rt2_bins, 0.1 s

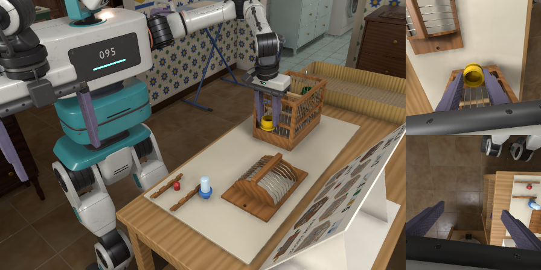R 420 -260 319, 0 0 -100, 0 100 0, 128. L 427 367 126, -2 15 -99, -99 -13 0, 44. Base. Camera 968 -373 670, -64 54 -55, 67 74 -5

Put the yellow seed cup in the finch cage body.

0 128 128 128 128 128 128 0 128 128 126 128 128 128 179 128 128 128
